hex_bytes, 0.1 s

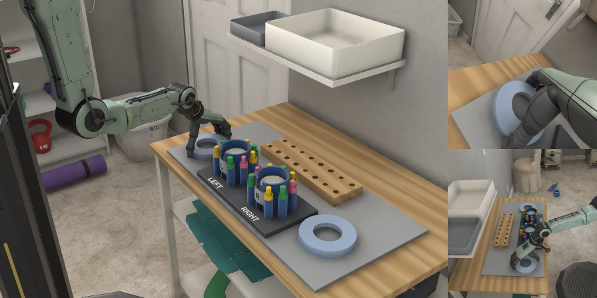R -88 828 1446, 0 100 0, 60 0 80, 115, tips 22 -22 142, 27 132 142, 4 132 148, -17 128 144. Base. Camera 857, -2 51 86, 100 4 0

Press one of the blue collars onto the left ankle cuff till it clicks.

8008008008008008000007FB8177F98027E980E7FE7EE7FF800800800800800800
